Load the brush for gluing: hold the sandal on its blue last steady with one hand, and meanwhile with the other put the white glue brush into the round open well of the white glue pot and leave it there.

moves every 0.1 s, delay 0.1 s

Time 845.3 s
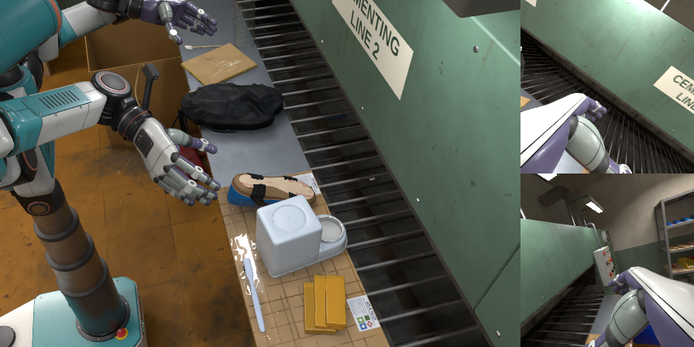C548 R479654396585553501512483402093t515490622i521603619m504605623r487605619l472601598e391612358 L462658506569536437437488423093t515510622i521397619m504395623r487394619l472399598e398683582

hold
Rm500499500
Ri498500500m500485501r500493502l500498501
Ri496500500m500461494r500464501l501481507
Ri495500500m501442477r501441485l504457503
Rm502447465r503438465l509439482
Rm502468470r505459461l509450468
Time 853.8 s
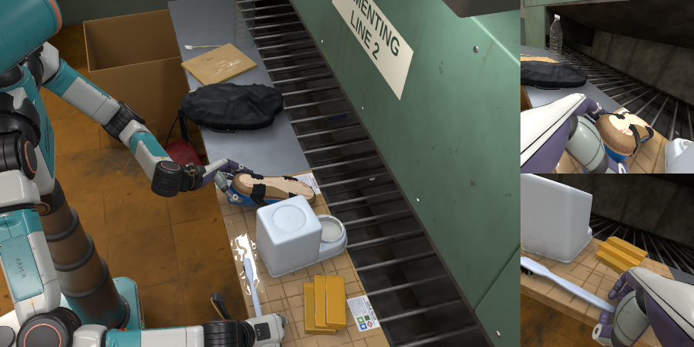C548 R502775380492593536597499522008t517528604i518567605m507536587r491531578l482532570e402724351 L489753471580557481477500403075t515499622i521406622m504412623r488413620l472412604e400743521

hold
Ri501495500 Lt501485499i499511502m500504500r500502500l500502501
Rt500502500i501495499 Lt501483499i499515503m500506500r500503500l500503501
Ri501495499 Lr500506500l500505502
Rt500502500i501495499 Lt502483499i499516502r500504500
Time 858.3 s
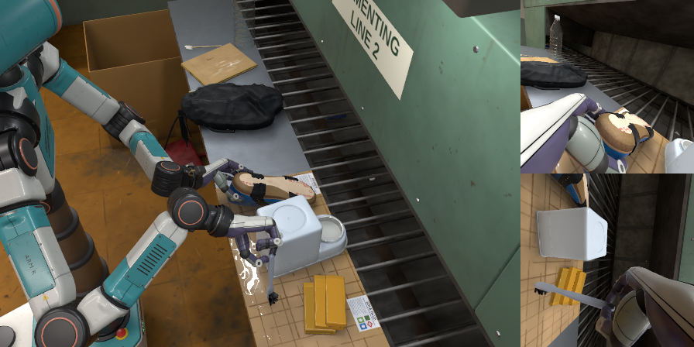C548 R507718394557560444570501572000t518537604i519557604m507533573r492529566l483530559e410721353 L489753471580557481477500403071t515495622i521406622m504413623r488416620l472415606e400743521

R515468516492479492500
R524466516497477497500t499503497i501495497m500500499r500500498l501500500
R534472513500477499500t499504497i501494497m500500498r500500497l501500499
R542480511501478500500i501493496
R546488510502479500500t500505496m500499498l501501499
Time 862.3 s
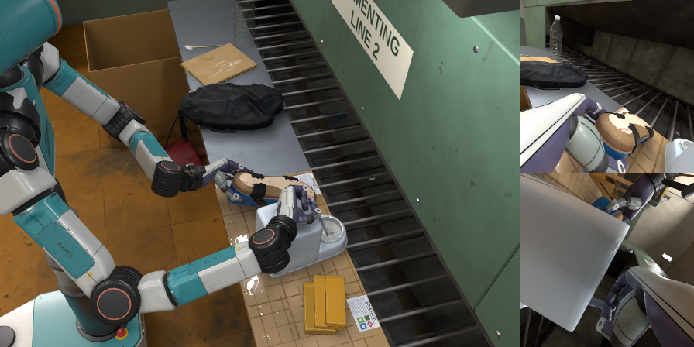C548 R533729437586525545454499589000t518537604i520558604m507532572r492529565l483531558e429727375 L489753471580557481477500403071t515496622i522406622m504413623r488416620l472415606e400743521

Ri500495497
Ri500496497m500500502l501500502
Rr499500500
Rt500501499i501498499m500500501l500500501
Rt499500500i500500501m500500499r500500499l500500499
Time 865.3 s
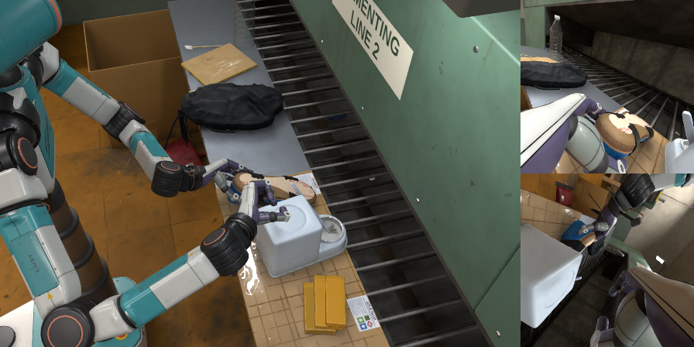C548 R510712426586526545454500589020t517521605i517575606m506536587r491531578l482532570e412722354 L489753471580557481477500403071t515496622i522406622m504413623r488416620l472415606e400743521

hold
hold
hold
hold
Rt500499501i500501501
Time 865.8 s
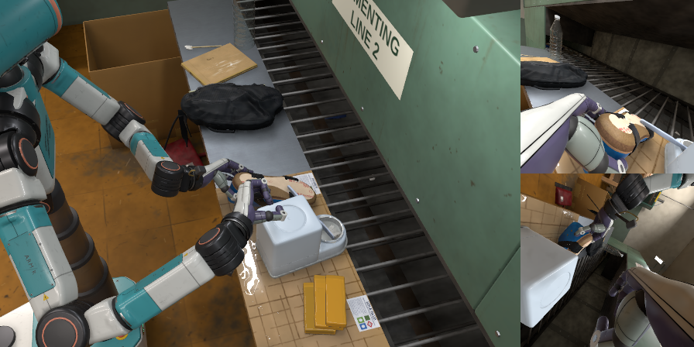C548 R510711425586526545454499589020t517521605i517575606m506536587r491531578l482532570e411721354 L489753471580557481477500403071t515496622i522406622m504413623r488416620l472415606e400743521

Rt501496506i499508509
Rt502485513i498518513 Lt503482498i498514501
Rt500476515i499523511
Rt496474511i500517506 Li498516502
Rt499484505
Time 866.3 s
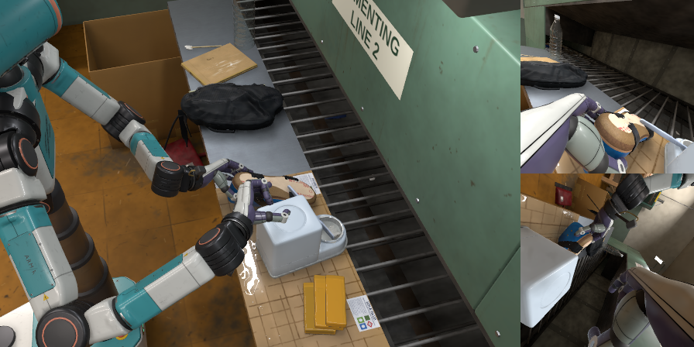C548 R510711425586526545454499589054t517499621i515598619m506536587r491531578l482532570e411721354 L489753471580557481477500403071t515494622i521404621m504413623r488416620l472415606e400743521

Rt501491501i501505499
Rt501497500
Rt498498500 Lt502484498i499515502
Re499496496
Rt499500500e499483487
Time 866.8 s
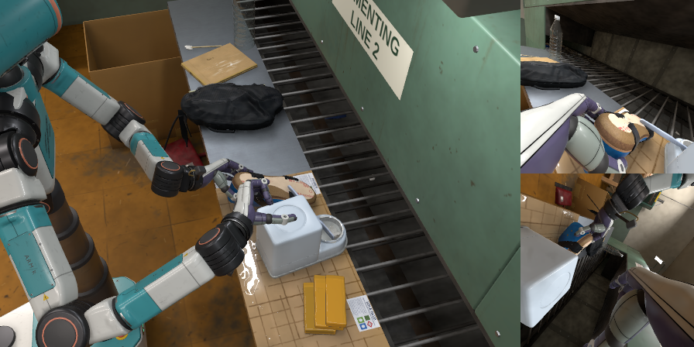C548 R510711425586526545454499589065t515490622i516603619m506536587r491531578l482532570e411721353 L489753471580557481477500403071t516494622i521404621m504413623r488416620l472415606e400743521

Re499472481 Li499517502
Re499468481
R499499500e501469484
Re501471486
Re502473489
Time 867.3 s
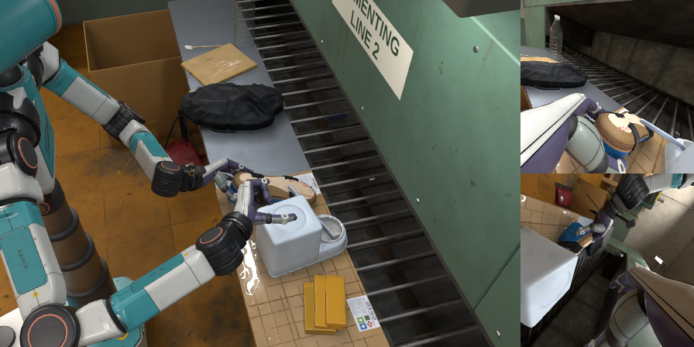C548 R510711425586526545454499589064t515490622i516603619m506536587r491531578l482532570e411705344 L489753471580557481477500403071t516494622i521405621m504413623r488416620l472415606e400743521

Re503475492
Re502477493
Re503479495
Re503481496
Re503482497
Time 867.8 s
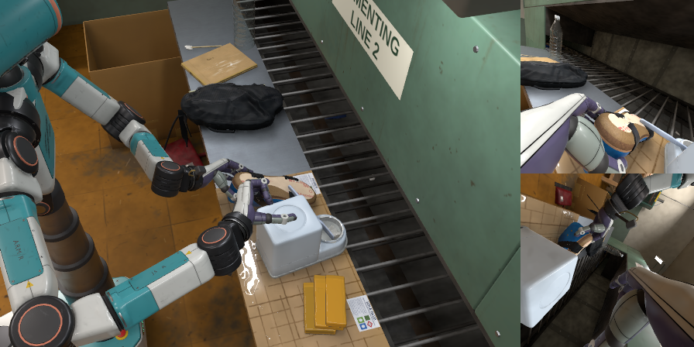C548 R510711425586526545454499589064t515490622i516603619m506536587r491531578l482532570e413692340 L489753471580557481477500403071t515494622i521405621m504413623r488416620l472415606e400743521

Re503484498 Lt501484498i499516502m501504499
Re503487499
R499500501t500502500i500499501e501492499
R500500505503500499500t500505500i500496502e501498500
R501501509506501499500t500508500i499492502
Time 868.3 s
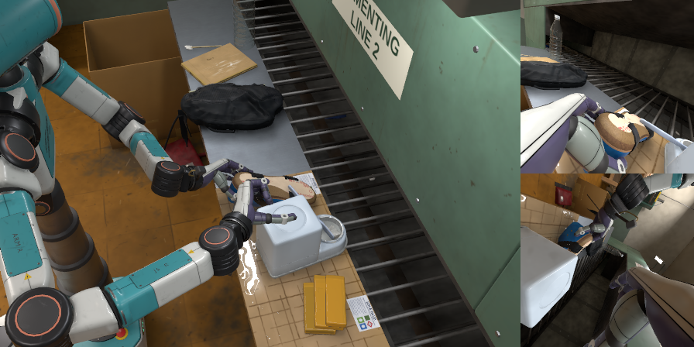C548 R510711426586525545454498589062t515492622i516602619m506536587r491531578l482532570e414687340 L489753471580557481477500403071t515494622i521404621m504413623r488416620l472415606e400743521

R503501516511502499500t500510500i499490503
R505502522517503499500t500510499i499490502
R509503527521504501500t500510500i500492502
R513502530524506505500t500511500i500492502
R515502530525508509500t500510500i500491501
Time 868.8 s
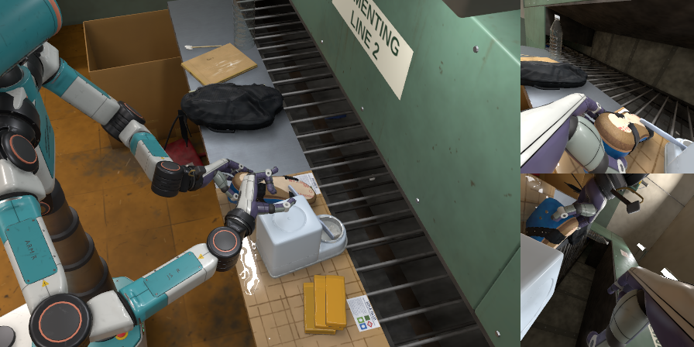C548 R514712438588513545461468586040t515507622i515588622m506536587r491531578l482532570e417705348 L489753471580557481477500403071t515494622i521404621m504413623r488416620l472415606e400743521

R516502529524509512500i500490501
R518502528522508516500t500506500i500489500
R519502528520508519500t500504500i500489500
R518503528516508522500t500505500
R518505527511508524500t500506500i500494500 Lt500484498m501504500
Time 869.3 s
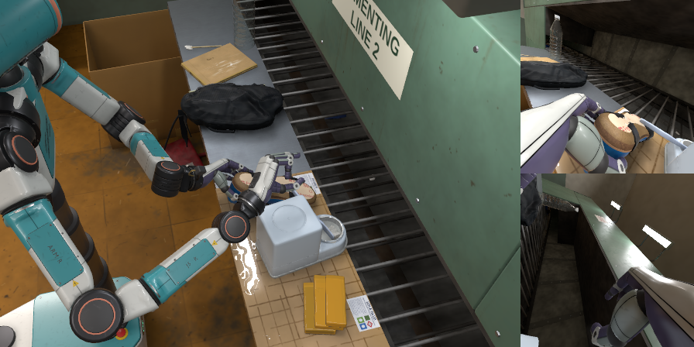C548 R523714454589527538492429570023t515517622i515573623m506536587r491531578l482532570e423725365 L489753471580557481477500403071t515494622i521404621m504413623r488416620l472415606e400743521

R516507525505507526500t500507500i500494500
R514510524500507527500t500507500i500494500
R511514522494507526500t500508500
R507517520488506525500t500504500
R503518517483506523500t500505500e530473517
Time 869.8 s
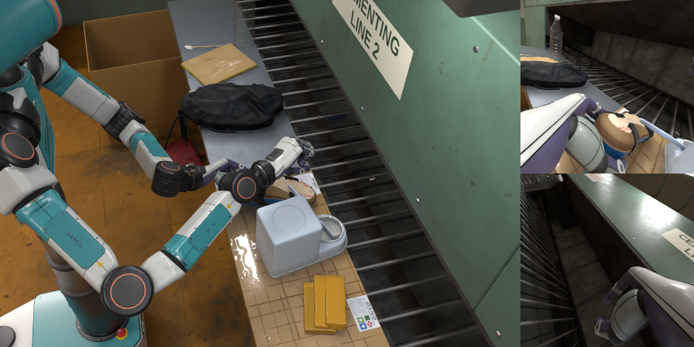C548 R530723466570568523535439571009t515527622i515566623m506536587r491531578l482532570e438715374 L489753471580557481477500403071t515494622i521404621m504412623r488416620l472415606e400743521

R500520515481507521500t500502499i500497499
R497522515479507519500t500507498i501492499m500499498r500499498l501500499
R496522514478507518500t500501500i500501500m500500501r500500499l500501500
R495523513478509517500t500505499i500498500m500500499l501500500
R494524512478510516500t500499501i500504501m500501501r500500501l500501501
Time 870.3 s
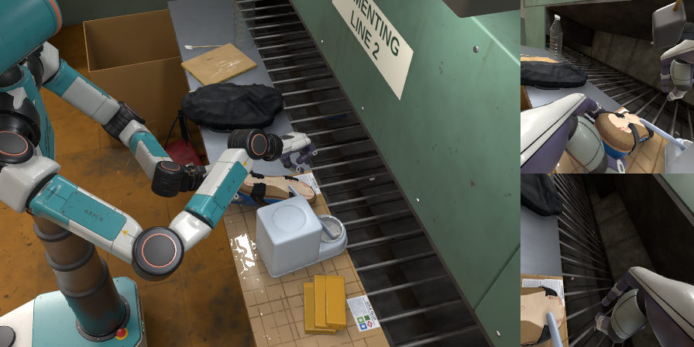C548 R527736473542589484559487579003t515531621i516563622m506536586r491531578l482532570e451707392 L489753471580557481477500403071t515494622i521404621m504412623r488416620l472415606e400743521

R494524511479511516500i500502500
R494523509481512516500
R495520507485512515500r500500499
R497516505489511512500t500499500r500500499
R499511503494508509500
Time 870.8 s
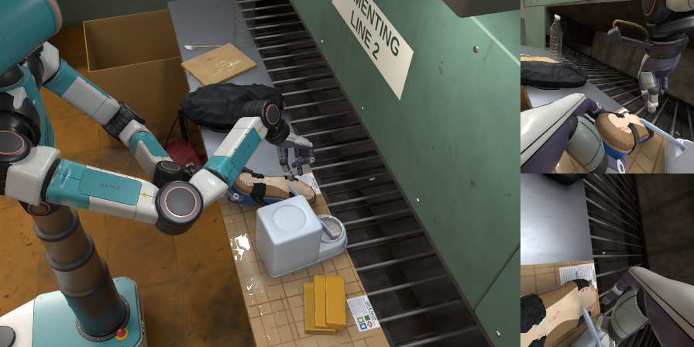C548 R524748476510586449572529563005t515531622i516565623m506537587r491531578l482533570e457703416 L489753471580557481477500403071t515494622i521404621m504412623r488416620l472415606e400743521

R499507502497505506500
hold
hold
hold
hold
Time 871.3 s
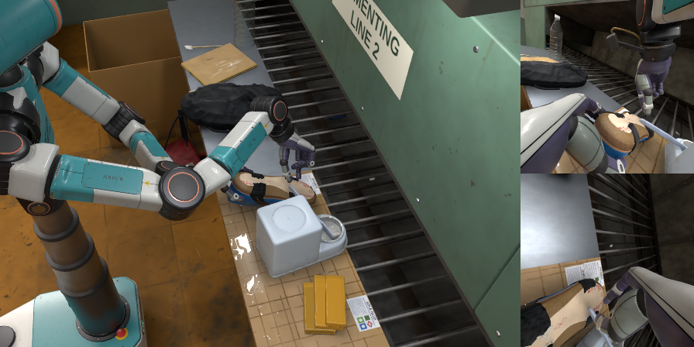C548 R523750476503585447573534559006t515530622i516565623m506537587r491531578l482533570e457702421 L489753471580557481477500403071t515494622i521404621m504412623r488416620l472415606e400743521

R499506496
R499512492
R499514491
R499512493
R499509495 Lt502485498m500504500
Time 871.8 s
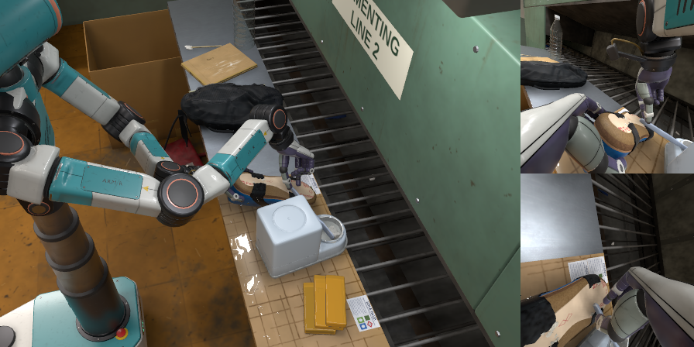C548 R523755473503585447573534559006t515530622i516565623m506537587r491531578l482533570e456705418 L489753471580557481477500403071t515494622i521404621m504412623r488416620l472415606e400743521

R499506496
R499504497
R500501499
hold
Rt500502500i500498500
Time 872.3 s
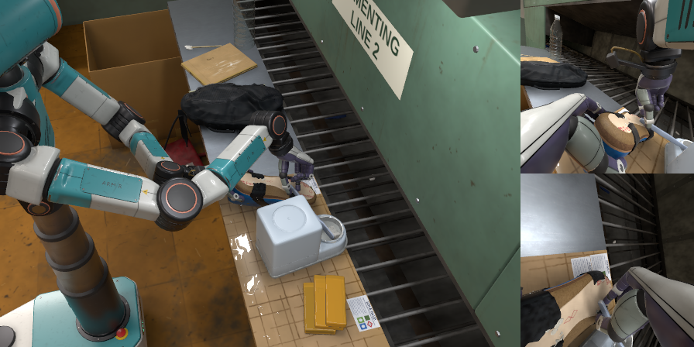C548 R523757472503585447573534559006t515530622i516565623m506537587r491531578l482533570e455706417 L489753471580557481477500403071t515494622i521404621m504412623r488416620l472415606e400743521

Rt500505500i500495499
hold
Rt500505500
Rt501505500i500501500
Rt501506500i500503501
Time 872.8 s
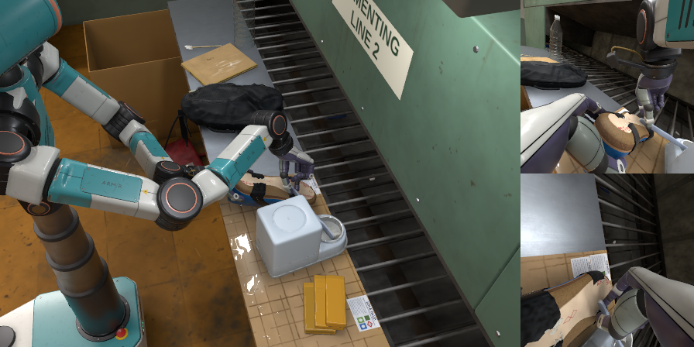C548 R523757472503585447573534559000t514533623i516560622m506537587r491531578l482533570e455706417 L489753471580557481477500403071t515494622i521404621m504412623r488416620l472415606e400743521

Rt501506500
Rt501508499
Rt502508499i500499500
Rt502508499i500496499
Ri500495499
